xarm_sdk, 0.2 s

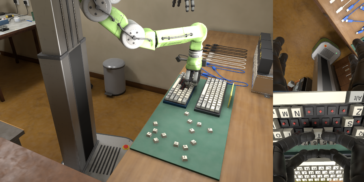R 513 46 838, 5 -1 -100, 24 97 0, 10, tips 18 -13 131, 18 13 131, -18 6 130, -18 -7 130. L 424 476 1116, 0 0 -100, 56 -83 0, 126, tips 18 74 147, 18 -74 147, -18 -74 147, -18 74 147. Base. Camera 429 -938 1378, -17 84 -52, 98 20 0
right.set_servo_cartesian([512.9, 46.2, 837.5, -180.0, 3.1, 165.9])
right.set_gripper_position(64)
right.move_thumb(18.4, -13.0, 131.1)
right.move_index(18.4, 12.5, 130.8)
right.move_middle(-18.4, 6.3, 129.9)
right.move_ring(-18.4, -6.5, 129.6)
left.set_servo_cartesian([424.4, 476.1, 1115.6, 179.9, -0.1, 34.4])
left.set_gripper_position(850)
left.move_thumb(18.4, 74.0, 146.6)
left.move_index(18.4, -74.1, 146.5)
left.move_middle(-18.4, -74.1, 146.5)
left.move_ring(-18.4, 74.1, 146.5)
base.move(0.0, 0.0, 0.0)

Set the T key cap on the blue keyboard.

right.set_servo_cartesian([513.9, 47.0, 837.7, -180.3, 3.9, 166.4])
right.set_gripper_position(62)
right.move_thumb(18.4, -14.0, 131.1)
base.move(-0.2, 0.0, 0.0)
